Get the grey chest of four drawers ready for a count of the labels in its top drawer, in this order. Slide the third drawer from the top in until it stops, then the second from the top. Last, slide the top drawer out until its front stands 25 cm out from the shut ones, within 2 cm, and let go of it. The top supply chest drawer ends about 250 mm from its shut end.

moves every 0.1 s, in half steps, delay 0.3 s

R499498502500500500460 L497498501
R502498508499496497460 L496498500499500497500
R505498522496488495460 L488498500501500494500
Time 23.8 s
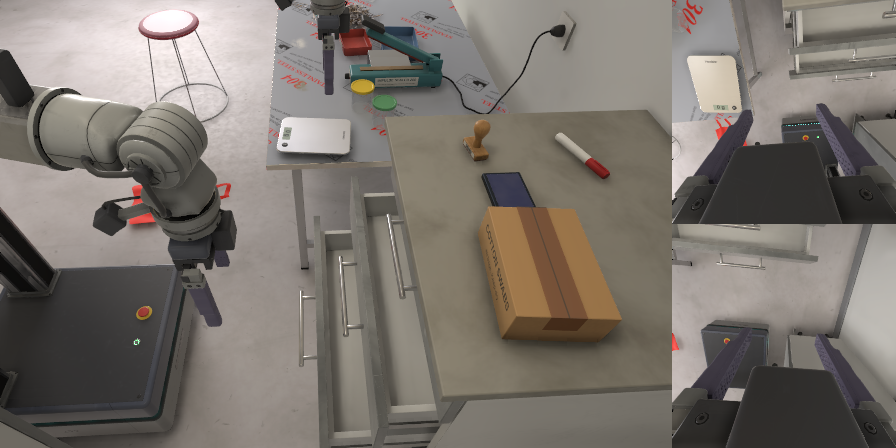C550 R460624327500600500505500400080e436561333 L495624455500600500505500400080e470561454

R511496537492478490460 L479496499502500489500
R514496550489470487460 L471496499501500487500
R516494559488466486460 L466494498500500484500
R517492561488466486460 L463494499500500481500
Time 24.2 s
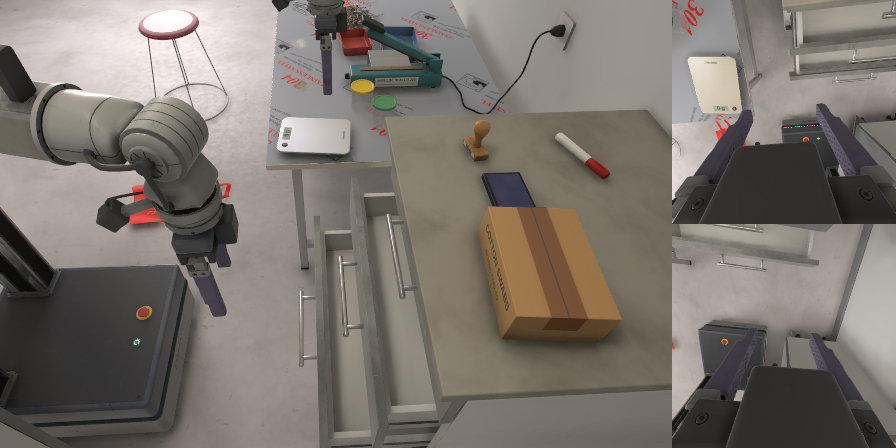C550 R462624331503600497512497401057e435561337 L494624455503600501505500400080e466561454

R516492563488466486461 L462492498500500481500
R513490564490464485500 L459492499501500482500
R511490563490464485500 L460490497502500480500
R509488562488466486500 L460488497502500480500
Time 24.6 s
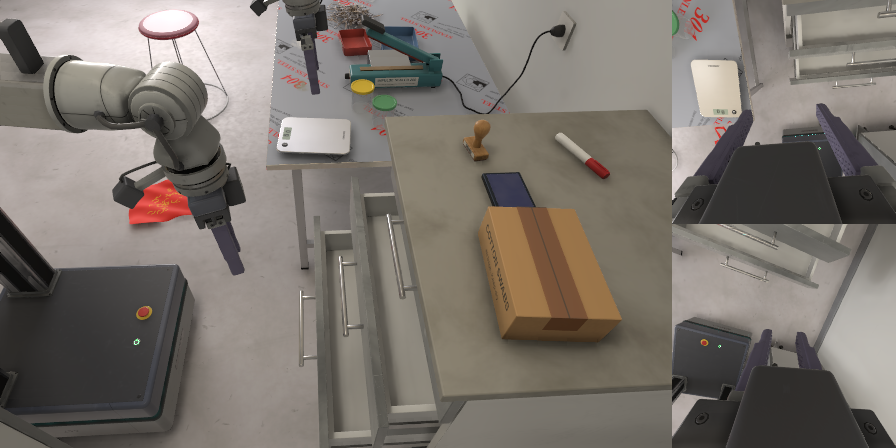C550 R465623342514599491534487407021e431561350 L487623455515599500505500400080e452561453

R510488565488466486500 L460486497501500479500
R507486565488464486500 L459486499500500481500
R507484565488464486500 L459484499500500481500
R505484566488466486500 L459484499502500480500
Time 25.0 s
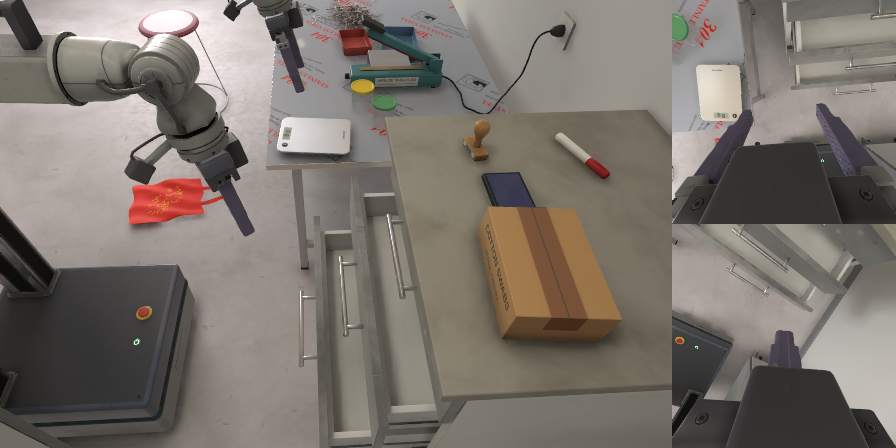C550 R468621355526596488553475419000e426561362 L479621454528596502505500400080e437561452

R502482567489466484500 L457482498502500480500
R502482567489466484500 L458480496502500480500
R499480567488466486500 L457480498500500481500
R498480569488466486500 L459480499500500481500
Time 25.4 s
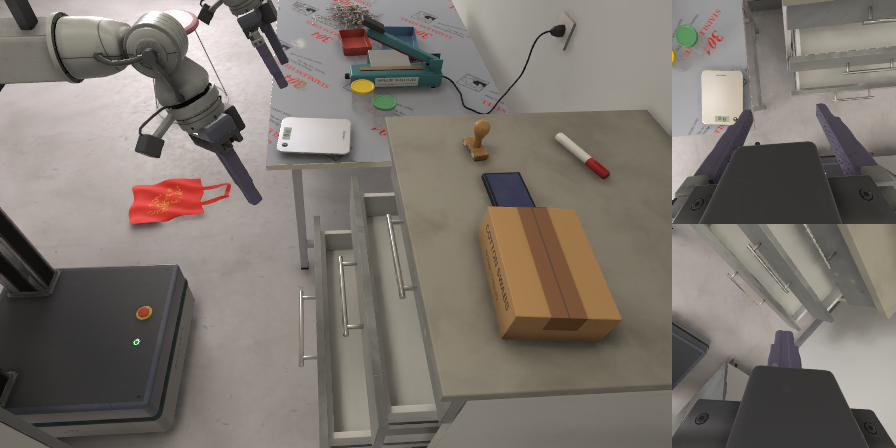C550 R469618368538592488568463436000e420561373 L471618454540592502505500400080e421561451

R495480567488466486500 L462480498501500482500
R493480566489468484500 L467482497502500485500
R494480557489472487500 L472484497500500488500
R495484544492478490500 L479488499501500491500
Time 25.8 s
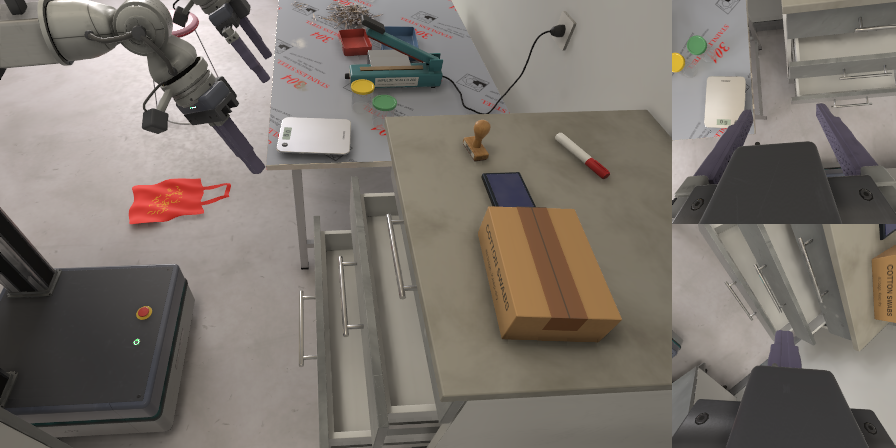C550 R469615381550586490576451457000e413561382 L463615454551586503505500400080e406561451

R496490526494486494500 L487492499
hold
hold
L500498500500500500500
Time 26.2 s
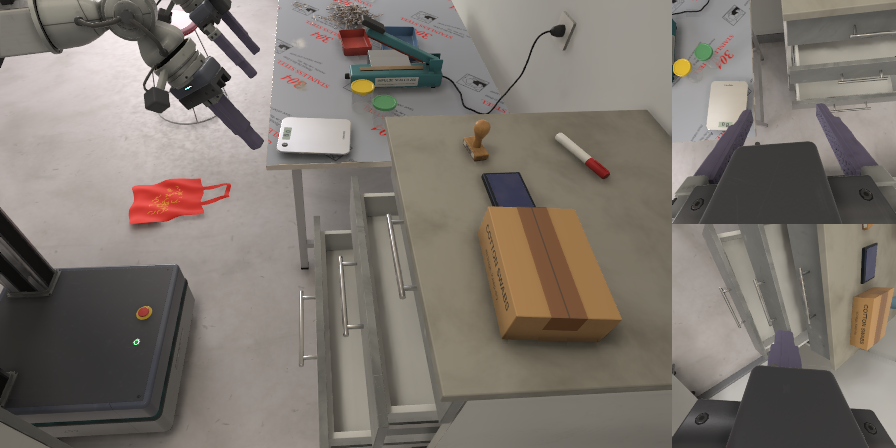C550 R468612390557582493578443472000e408561388 L459613453557582503505500400080e398561450

R500498500
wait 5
R500502500 L500502500
R500508500e499510497 L500508500e497510501
R500516500e498518499 L500516500e497518501
R500524500e498526499 L498522499e497526501
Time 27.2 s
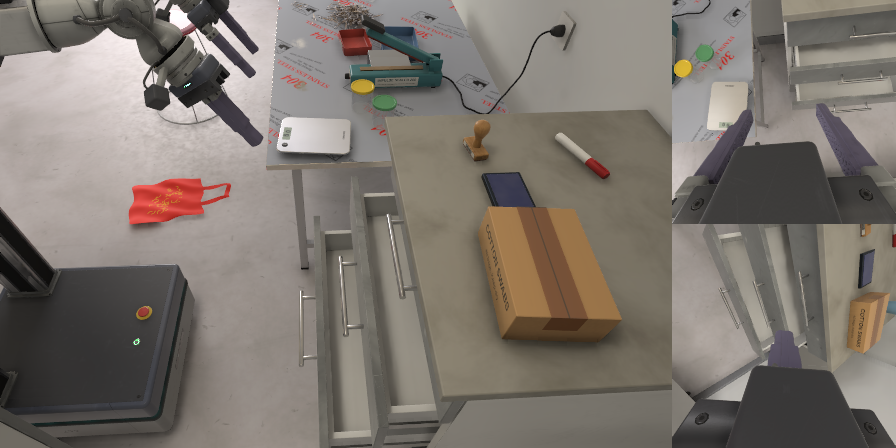C550 R468612391558581493577443473000e408561388 L458613453557582503505500400080e398561450

R498530499e498532499 L498530499e497532501
R498536499501500498500e498540499 L498538499e497540501
R500544500e499544497 L500544500e500544500
R501550498e503548499 L500550500e502548501
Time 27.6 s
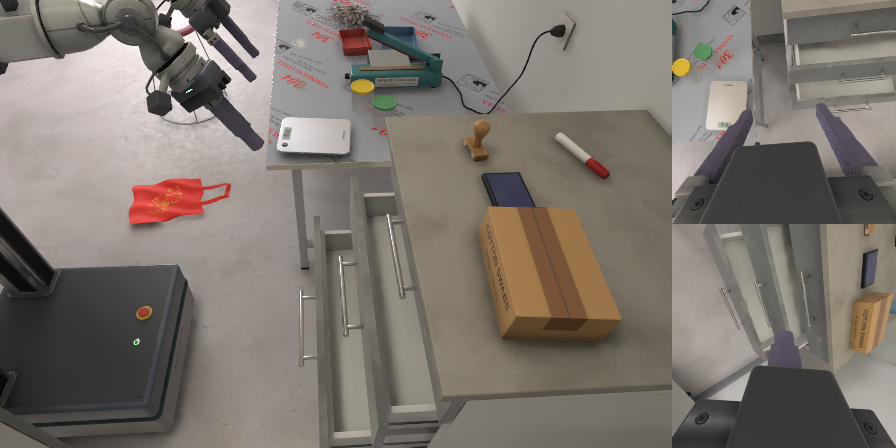C550 R468616391557582493578443473000e408566388 L458616453557582503505500400080e398566450

R501558498e507550500 L500556500e506550501
R500560500e507548500 L500560500e506548501
R500558500e506548501 L500558500499500497500e504548500
R500556500e503550499 L500556500e502550501
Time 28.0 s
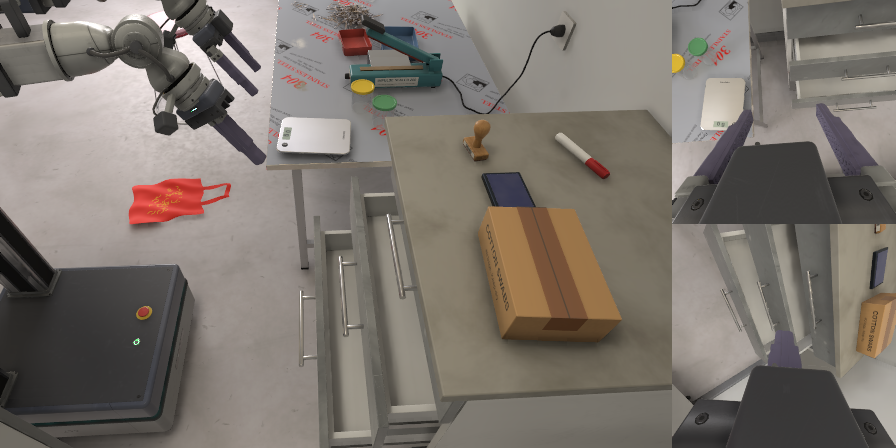C550 R468625391558581494577443472000e408575388 L458625453557582503505500400080e398575450

R498556499e503548499 L500556500e502548501
R497556501e502548501 L500554500e500548500
R500554500e500548500 L500554500e500548500
R500558500e503550502 L498558499e503550499
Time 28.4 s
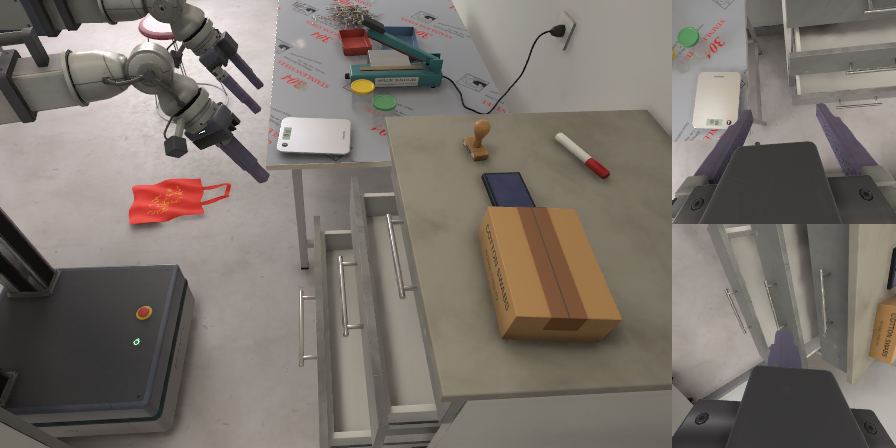C550 R468635391557582494578444472000e408585388 L458636453556583503505500400080e399585450

R500558500e503550499 L498558499e503550499
R500558500e502548501 L500556500e503548499
R500554500e500548500 L500552500e500548500
R498554499e500550500 L500554500e500550500
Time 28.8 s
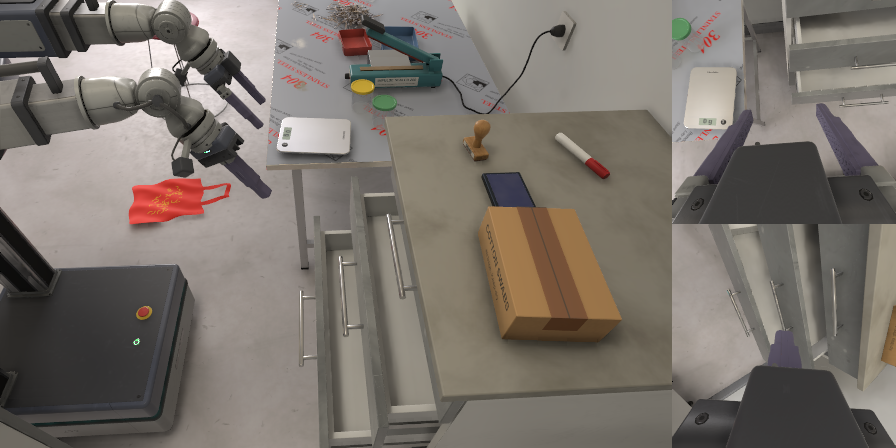C550 R468645391556582494578444472000e409595388 L458646453556583503505500400080e399595450

R498556499e500550500 L498556499e501550498
R500556500e502548501 L500556500e503548499
R500558500e504550500 L500558500e503550499
R500554500e500548500 L500554500e500548500
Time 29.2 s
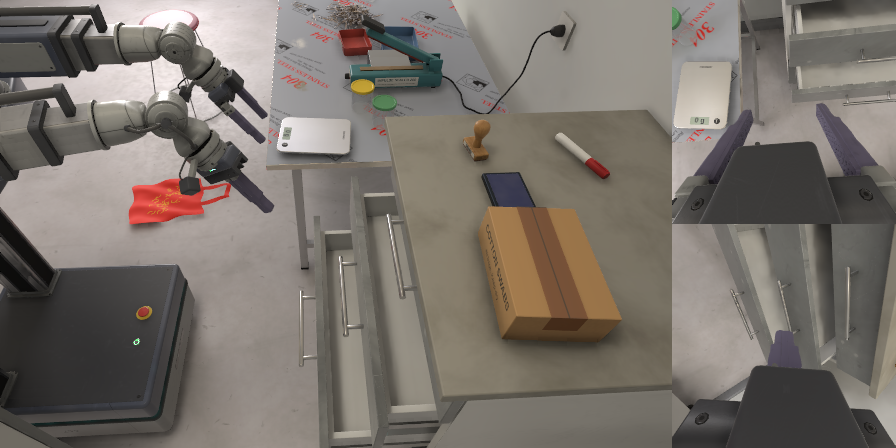C550 R468655391556582494578444472000e408605388 L458656453556583503505500400080e398605450

R500554500e500548500 L500554500e500548500
R500554500e502548501 L498554499e500548500
R500556500e502548501 L500556500e503548499
R500556500e502550501 L500556500e503550499
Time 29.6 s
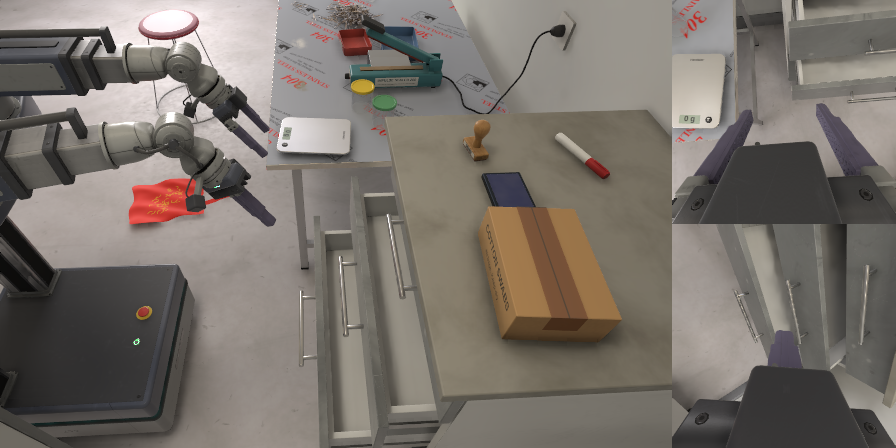C550 R468665391556582494578444472000e408615388 L458666453556583503505500400080e398615450

R498556499e502550501 L500556500e503550499
R498556499e500548500 L500556500e500548500
R500556500e503548499 L498556499e503548499
R500556500e502548501 L500556500e501548498
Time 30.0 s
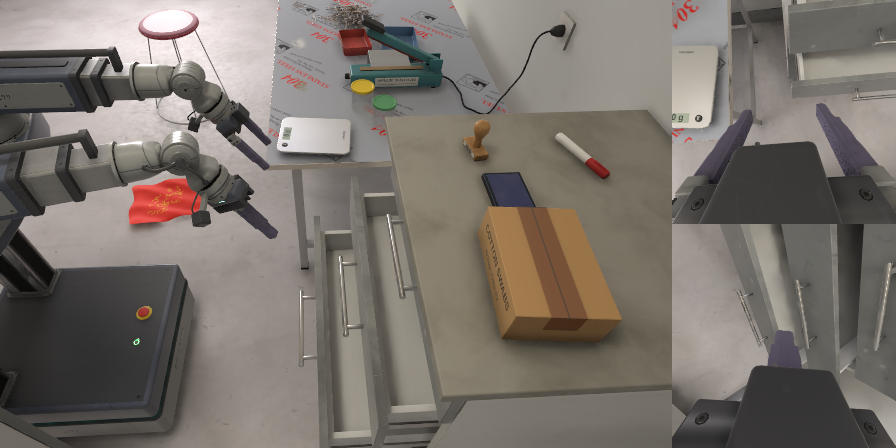C550 R468675391556582494578444472000e408625388 L458676453556583503505500400080e399625450

R500556500e502548501 L500556500e503548499
R500556500e502548501 L500556500e503548499
R500554500e502548501 L498554499e500548500
R500556500e502548501 L498556499e501548498
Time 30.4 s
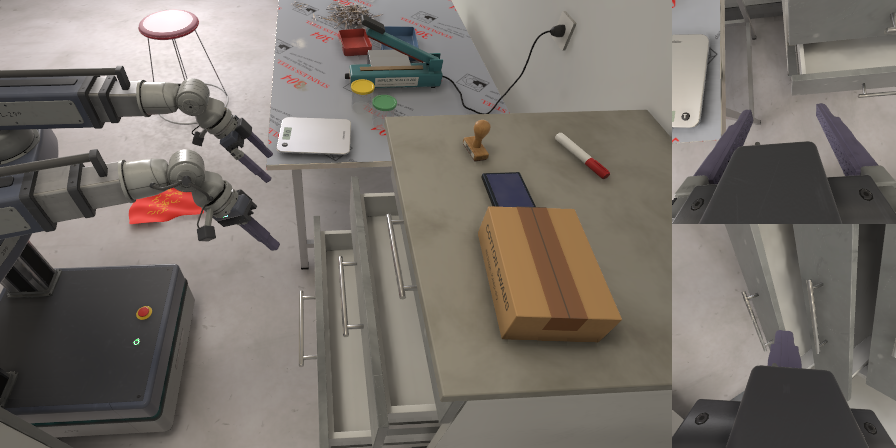C550 R468685391556582494578444472000e408635388 L458686453556583503505500400080e399635450

R498556499e500548500 L500556500e503548499
R500556500e502548501 L500556500e503548499
R500556500e502548501 L500556500e503548499
R500554500e500548500 L500554500e500548500
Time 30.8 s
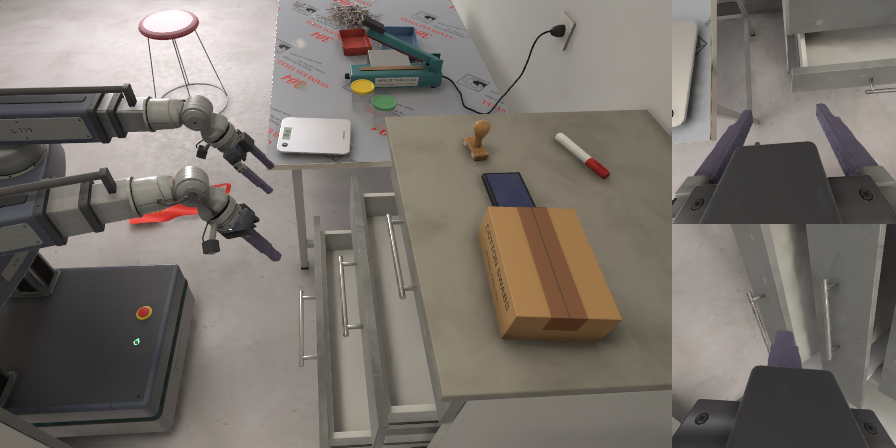C550 R468695391556582494578444472000e408645388 L458696453556583503505500400080e399645450

R498548499e496548500 L500548500e497548501
R498540499e493548500 L500540500e493548500
R500532500e495538501 L500532500e494538499
R500522500e499524502 L500522500e498524499
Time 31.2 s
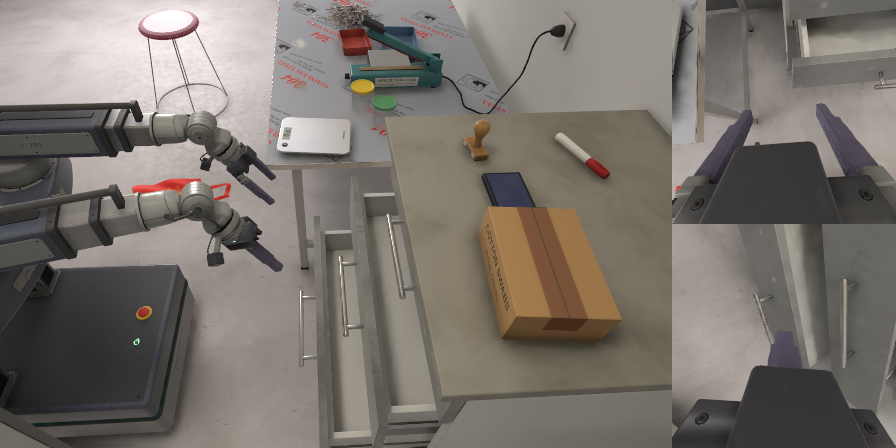C550 R468705391557582494578444472000e408655388 L458706453556583503505500400080e398655450

R500512500e502514501 L500512500e500514500
hold
R500500500 L498500499
hold
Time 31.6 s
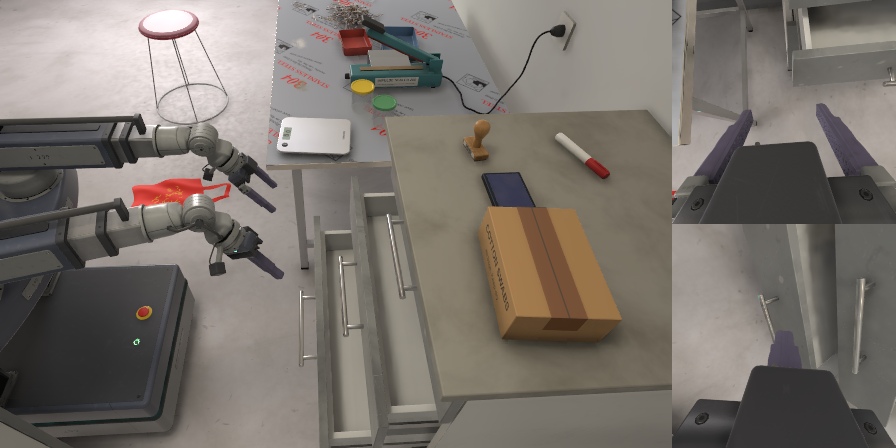C550 R468712391558581493577443472000e407661388 L459712453558582503505500400080e398661450

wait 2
R500500500 L500500500
R500506500e500508500 L500506500e500508500
R500516500e500518500 L500516500e500518500
R500528500e500530500 L500528500e500530500
R500538500e500538500 L500538500e500538500
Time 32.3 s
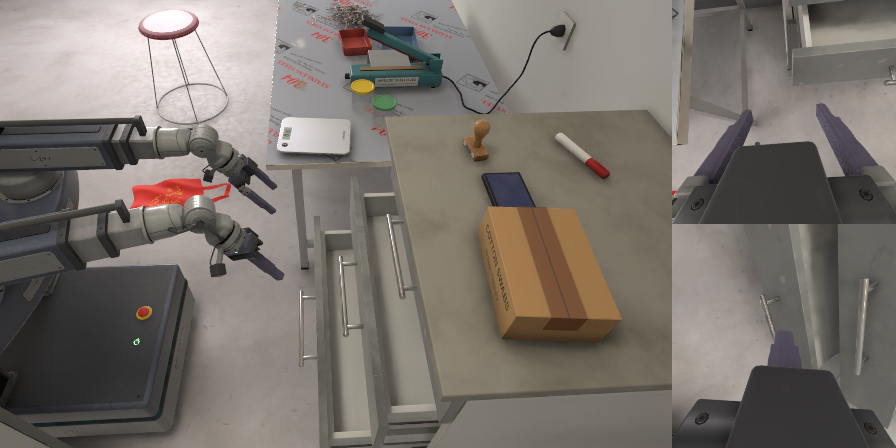C550 R468712391558581493577443472000e407661388 L458713453557582503505500400080e398661450

R500546500e503546499 L500546500e503546499
R500556500e504548500 L500556500e504548500
R498564499e510550499 L500564500e512550500
R500560500e507550500 L500558500e507550500
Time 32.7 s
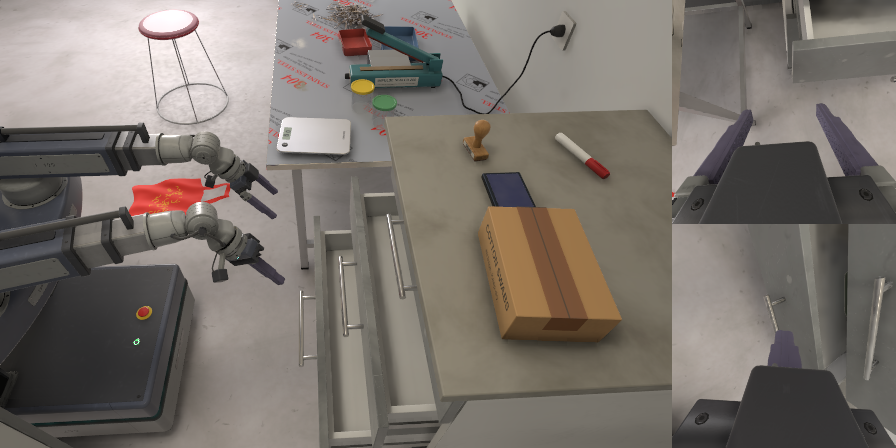C550 R468719391558581493577443473000e407668388 L458720453557582503505500400080e398668450

R500556500e503548499 L500556500e503548499
R500554500e500548500 L500554500e500548500
R500558500e503550499 L500558500e503550499
R500556500e503548499 L500556500e503548499
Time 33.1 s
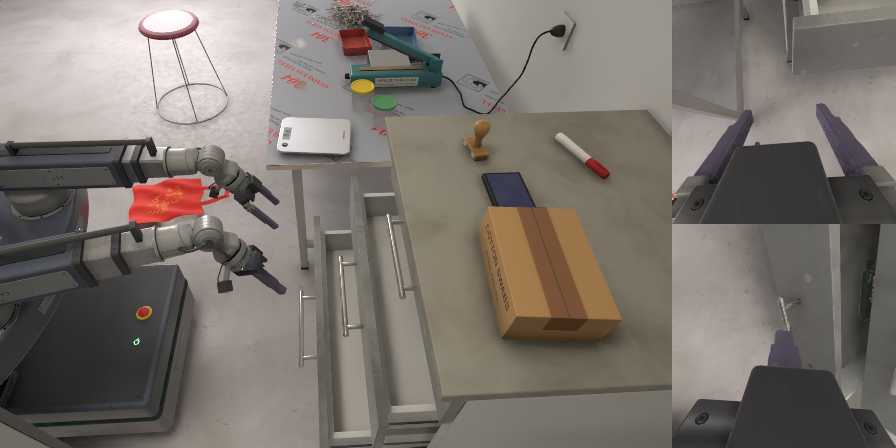C550 R468730391556582494578444472000e408678388 L458730453556583503505500400080e398678450

R500556500e502548501 L500556500e503548499
R498554499e500548500 L500554500e500548500
R500556500e500550500 L500556500e500550500
R500554500e500550500 L500554500e500550500
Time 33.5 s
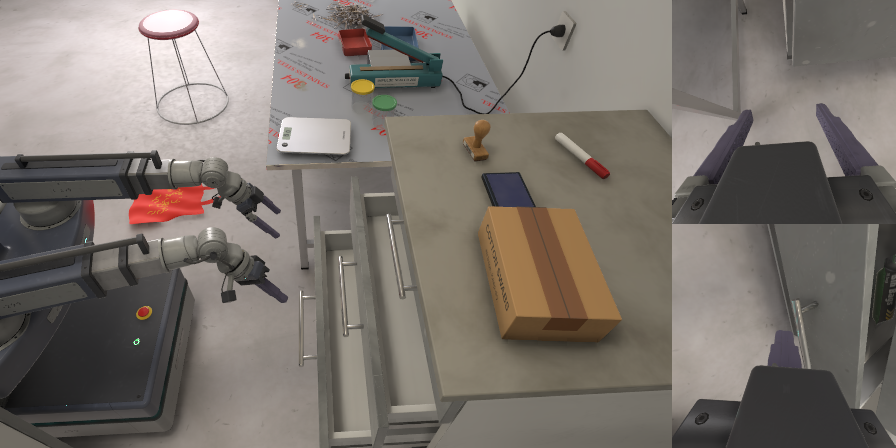C550 R468740391556582494578444472000e408688388 L458740453556583503505500400080e399688450

R500558500e502550501 L500558500e503550499
R498556499e500550500 L498556499e500550500
R500556500e502548501 L500556500e501548498
R500554500e502548501 L500554500e500548500
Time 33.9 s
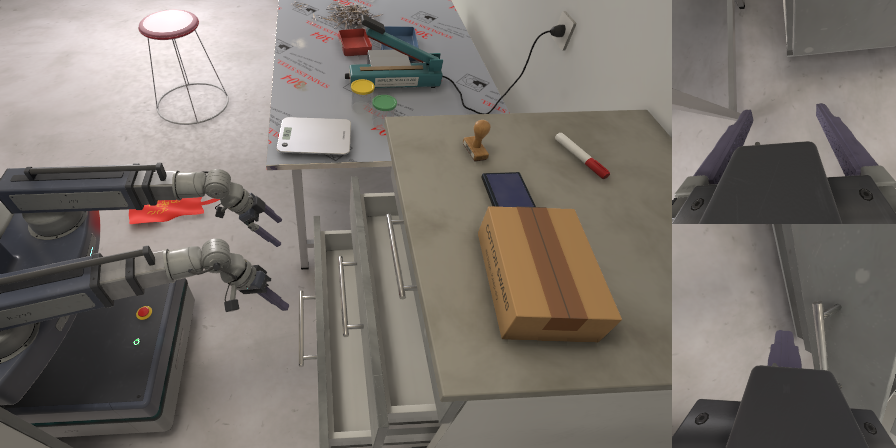C550 R468750391556582494578444472000e408698388 L458750453556583503505500400080e399698450

R500556500e502548501 L500556500e503548499
R500556500e502550501 L500556500e500550500
R500554500e500550500 L500554500e500550500
R500552500e500548500 L500552500e498548499
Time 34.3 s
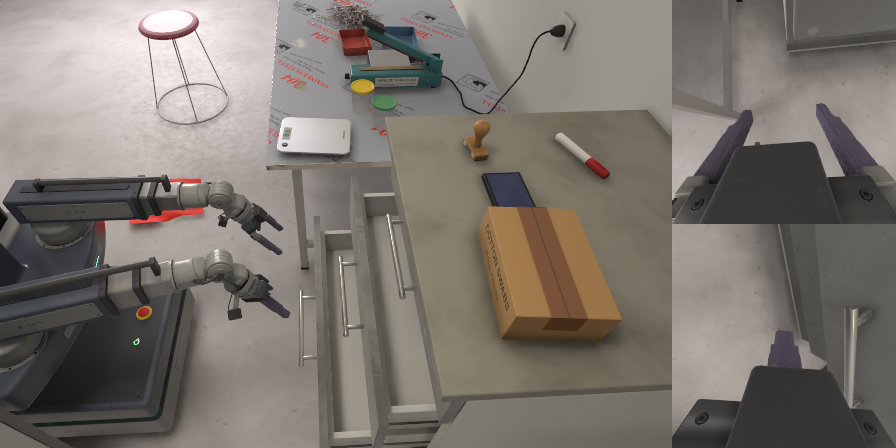C550 R468760391556582494578444472000e408708388 L458760453556583503505500400080e399708450

R500546500e495548501 L498546499e494548499
R500536500e495542501 L500536500e494542499
R500524500e496528500 L500524500e496528500
hold
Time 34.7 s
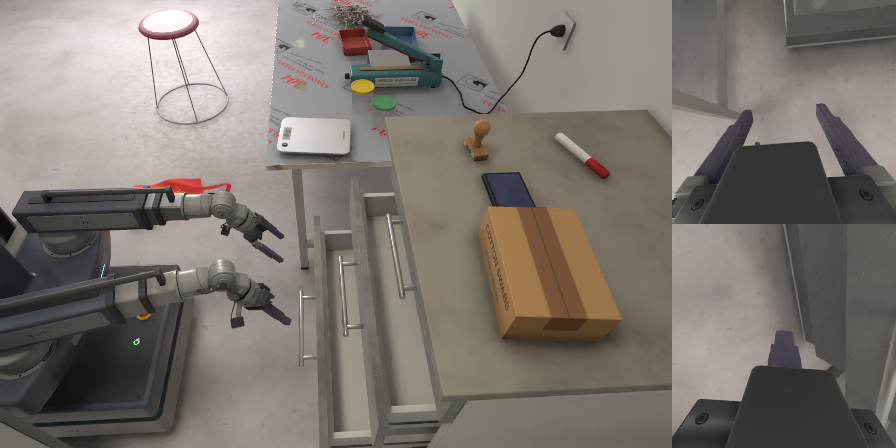C550 R468770391557582494578443472000e408718388 L458770453557582503505500400080e398718450

hold
hold
R508490507497496493500
R518480516494492487500
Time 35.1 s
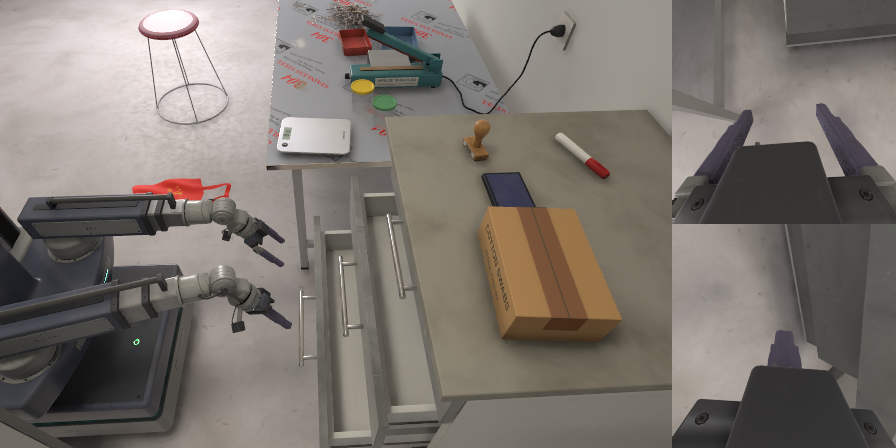C550 R468773391558581494577443472000e407722388 L458773453558582503505500400080e398722450

R529468525492488479500
R536458529490484473500
R539450535488482469500
R540444538487482467500
R538442542489480468500
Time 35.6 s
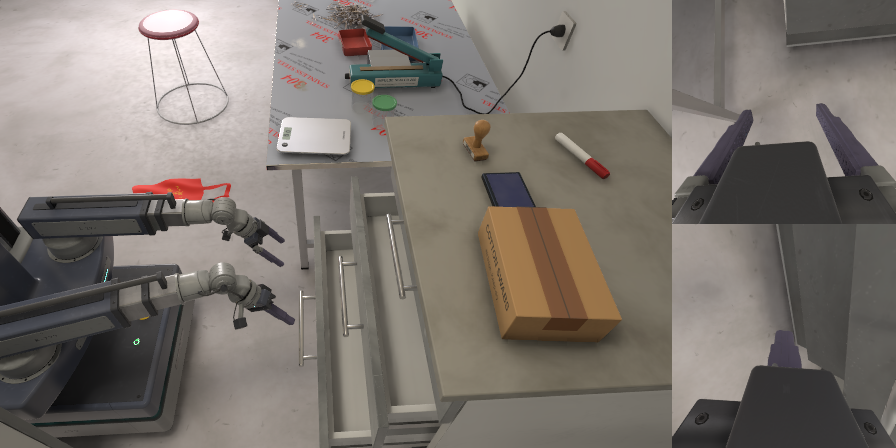C550 R472769394566575494572434479000e406722391 L458773453557582503505500400080e398722450

R535444542490480470500
R532452536492484474500
R532462529494488480500
R537476520496492488500
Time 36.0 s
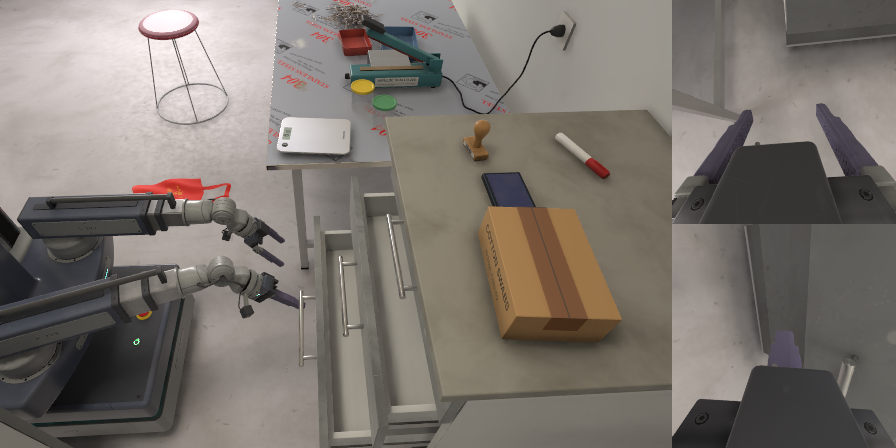C550 R480759401581559498558419494000e405722395 L458773453557582503505500400080e398722450

R545488511
R562494505
R580494506
R594494507
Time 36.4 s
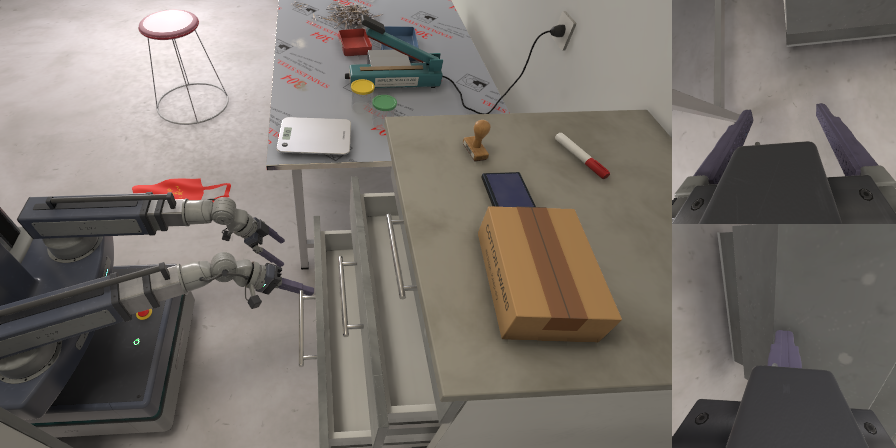C550 R486753406587549501549413502000e409722397 L458773453557582503505500400080e398722450

R596496507
R599496506
R598496508
R596496507
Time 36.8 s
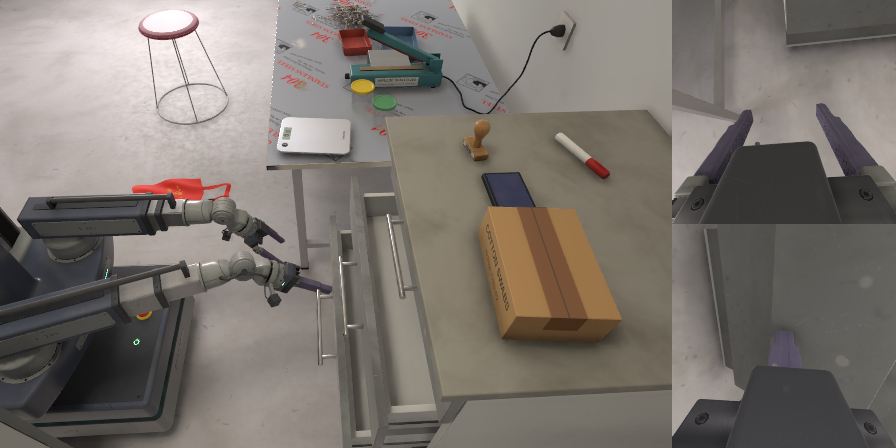C550 R501753407587549502549413502000e425722398 L458773453557582503505500400080e398722450

R594496507
R583496506
R570496505
R550496502
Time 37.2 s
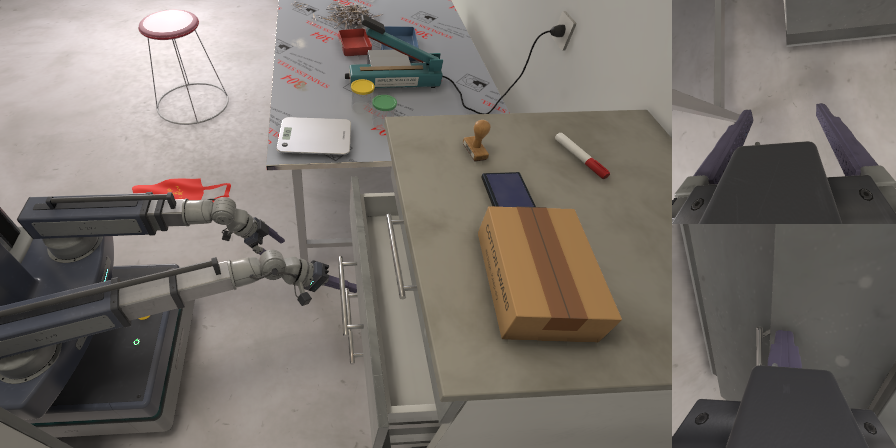C550 R519753408587549502549413502000e443722400 L458773453557582503505500400080e398722450

R538496502
R529496501
R523498500500500500500
R514498499
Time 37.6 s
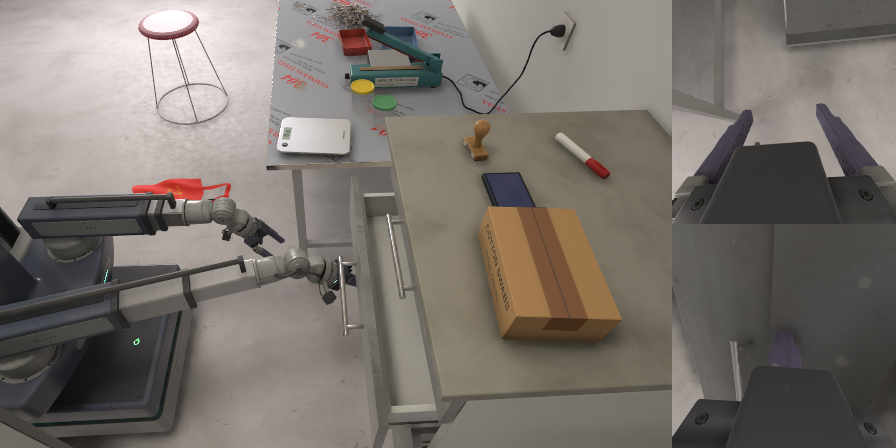C550 R532753409587549502549413502000e454722401 L458773453557582503505500400080e398722450

R501498498
R479504492498500503500
R452514483498500508500
R429528471497500517500
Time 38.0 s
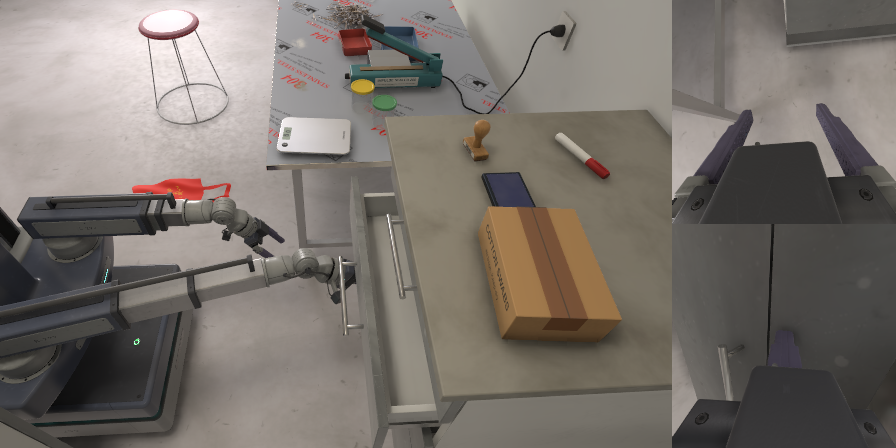C550 R535753409587549502549413502000e457722401 L458773453557582503505500400080e398722450

R421540461495500523500
R418546458495498527500
R418548458494496529500
R420548459494492529500
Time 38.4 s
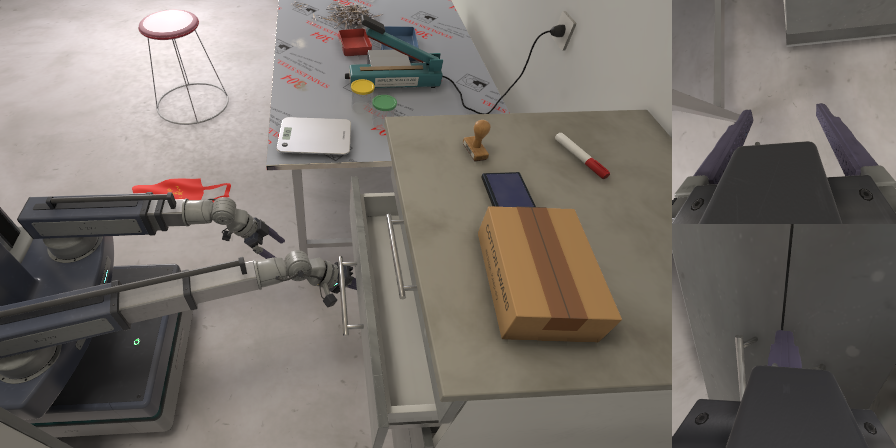C550 R526757405584555501555416503000e448722397 L459773453557582503505500400080e398722450

R422544460496490530500
R422540462497488528500
R426534467496488526500
R441526474498490520500
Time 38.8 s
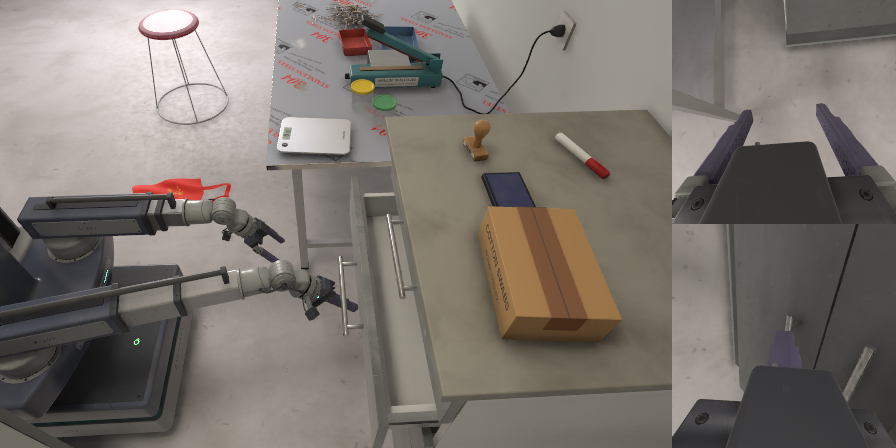C550 R510766397572570502569429509000e440722389 L458773453557582503505500400080e398722450

R459516482499492513500
R478508489500496507500
hold
R498500499
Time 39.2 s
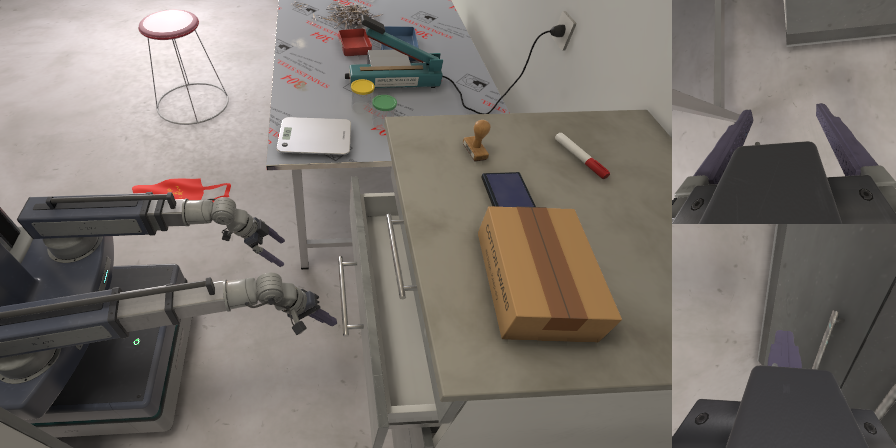C550 R497772391560580505579440515000e434722383 L458773453557582503505500400080e398722450

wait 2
R500496500500500500500 L498496499
R500490500 L498490499
R500482500e501484498 L500482500e500484500
R500472500e500474500 L500472500e502474501
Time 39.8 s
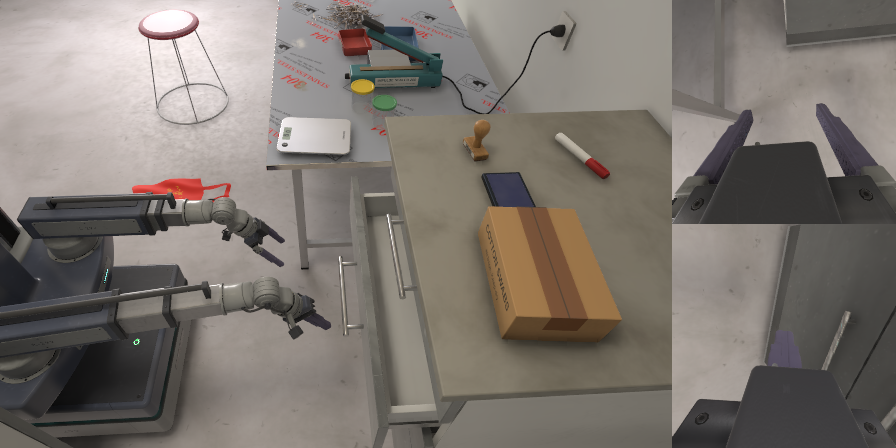C550 R495773390558581506580442516000e434722382 L458773453557582503505500400080e398722450

R500462500e500464500 L500462500e500464500
R500452500e500456500 L500454500e500456500
R500446500e498452499 L500446500e497452501
R500438500e494450499 L500438500e493450500
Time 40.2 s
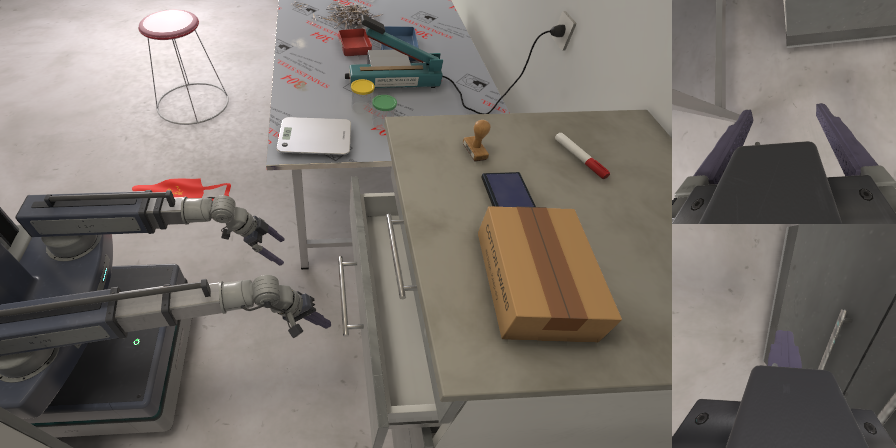C550 R495769390558581506580442516000e434717382 L458770453557582503505500400080e397717450

R500438500e494452499 L500438500e491452499
R500438500e494452499 L500438500e494452499
R500440500e496452500 L500440500e496452500
R500442500e498452499 L500440500e498452499
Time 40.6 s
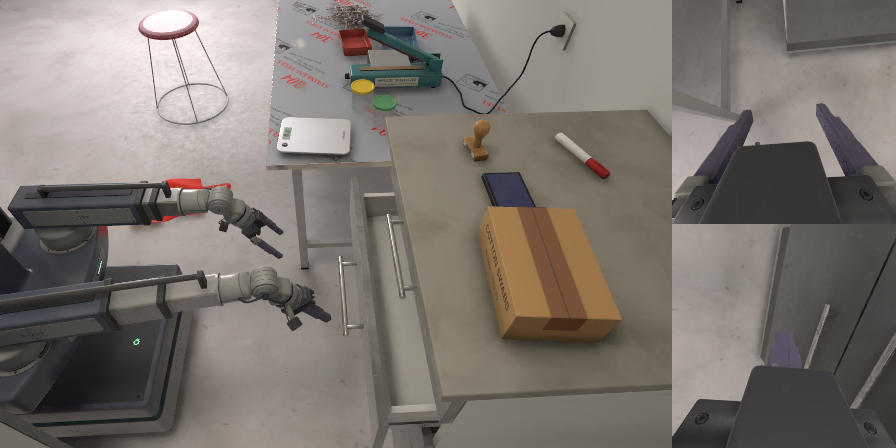C550 R495759390559580506579441516000e433707382 L458760453558581503505500400080e397707450

R500442500e500452500 L500442500e500452500
R500444500e500452500 L500444500e500452500
R498442499e498452499 L500444500e500452500
R498442499e498452499 L500442500e498452499
